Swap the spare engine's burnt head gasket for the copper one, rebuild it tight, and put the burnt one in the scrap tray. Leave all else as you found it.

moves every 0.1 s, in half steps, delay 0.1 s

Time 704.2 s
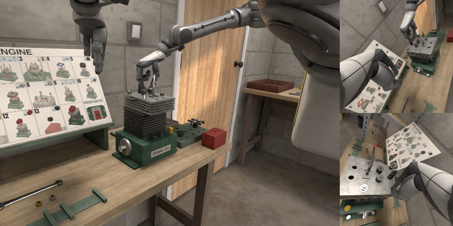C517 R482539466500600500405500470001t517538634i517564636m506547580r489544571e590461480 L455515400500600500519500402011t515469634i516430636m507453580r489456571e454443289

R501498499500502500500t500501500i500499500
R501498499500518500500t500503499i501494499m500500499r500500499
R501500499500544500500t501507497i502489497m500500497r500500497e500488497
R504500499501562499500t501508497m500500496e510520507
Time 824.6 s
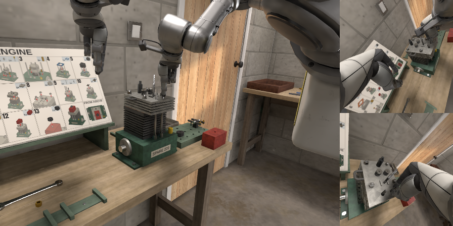C517 R499537441500600508498492600000t517540634i518558636m507549567r489546561e562449460 L455515400500600500519500402014t515469634i516426636m507453580r489457571e456437290

R504504499
hold
R503500500
hold
hold
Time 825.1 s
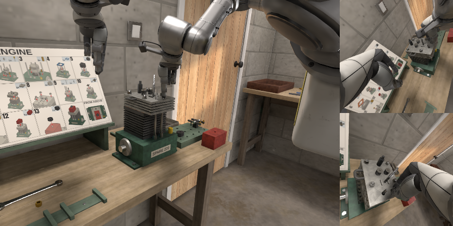C517 R499538441499600508498492600000t517540634i518558636m507549567r489546561e561449460 L455515400500600500519500402014t515469634i516426636m507453580r489457571e456437290

hold
Rt502505498i501494498
Rt500499500i500499500
Ri500501500
hold
Rt500499500i500501500
Ri500501500
Rt499495500i499506500m500500501r500500501
Rt499492500i499510499m500500502r500498505
Rt499492500i499510500m500499507r500497507
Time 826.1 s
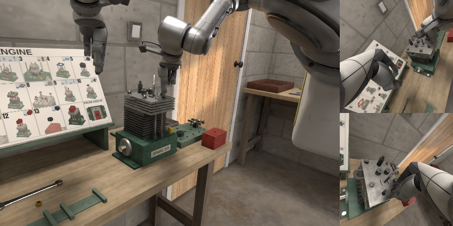C517 R499538441499600508498492600003t516536634i517561636m507549568r489546561e561449460 L455515400500600500519500402014t515469634i516426636m507453580r489457571e456437290

Rt499496500m500497507r500498507
Rt500499500m500499507r500500505
Rm500501504r500500503
Rm500501504r500500502
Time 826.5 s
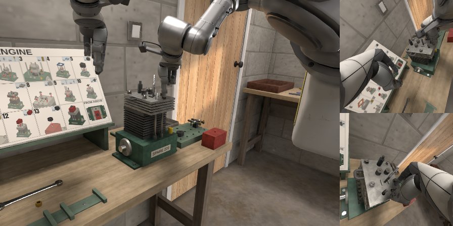C517 R499538441499600508498492600013t515529634i516572636m507546575r489543569e561449460 L455515400500600500519500402014t515469634i516426636m507453580r489457571e456437290

R503498500500502500500
hold
R503498500500500500500m499500501
R503490500500498500500e503490497
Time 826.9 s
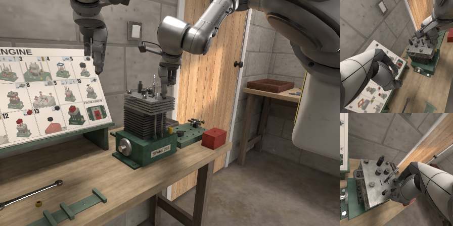C517 R499538441500600508499492600014t515529634i516572636m507547579r489543571e561449460 L455515400500600500519500402014t515469634i516426636m507453580r489457571e456437290

R503474500m500500501
R504456499
R504444499
R506434503500498500500
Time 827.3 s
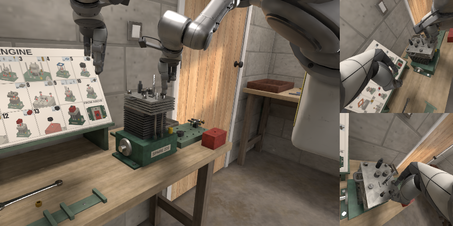C517 R499532441500600508498492600014t515529634i517572636m507547580r489544571e564444459 L455515400500600500519500402014t515469634i516426636m507453580r489457571e456437290

R510424510500496500500
R514434515499488499500
R517462517499476499500
R519486520499466499500e550494530
